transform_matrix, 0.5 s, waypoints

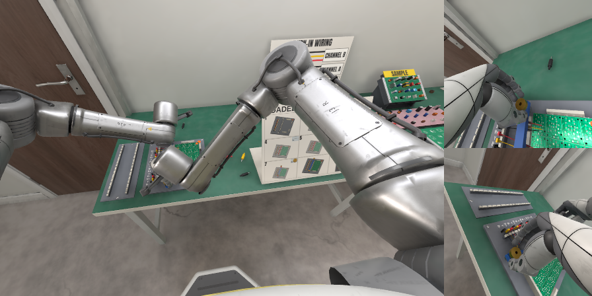R 487 145 46, 1 -1 -100, 85 53 0, 27, tips 15 29 134, 25 72 135, 7 72 134, -11 43 65. L 707 146 45, 0 -2 -100, -85 -53 1, 28, tips 15 -28 134, 26 -72 136, 7 -73 135, -11 -45 64. Base. Camera 134 -10 598, 65 -10 -75, -15 -99 0
right matrix: -0.534 0.845 0.007 0.487 0.845 0.534 -0.010 0.145 -0.012 0.000 -1.000 0.046; gripper: 0.027; thumb: 0.015 0.029 0.134; index: 0.025 0.072 0.135; middle: 0.007 0.072 0.134; ring: -0.011 0.043 0.065
left matrix: 0.534 -0.845 -0.003 0.707 -0.845 -0.534 -0.017 0.146 0.012 0.011 -1.000 0.045; gripper: 0.028; thumb: 0.015 -0.028 0.134; index: 0.026 -0.072 0.136; middle: 0.007 -0.073 0.135; ring: -0.011 -0.045 0.064
base: 0.000 0.000 0.000

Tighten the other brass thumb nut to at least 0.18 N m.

right matrix: -0.987 -0.162 0.003 0.488 -0.162 0.987 0.003 0.145 -0.003 0.003 -1.000 0.046; gripper: 0.021; thumb: 0.016 0.031 0.134; index: 0.026 0.068 0.135; middle: 0.007 0.067 0.135; ring: -0.011 0.043 0.071
left matrix: 0.985 0.170 0.003 0.707 0.170 -0.985 -0.003 0.144 0.002 0.004 -1.000 0.045; gripper: 0.019; thumb: 0.016 -0.032 0.134; index: 0.026 -0.066 0.136; middle: 0.007 -0.067 0.135; ring: -0.011 -0.044 0.072
base: 0.000 0.000 -0.001
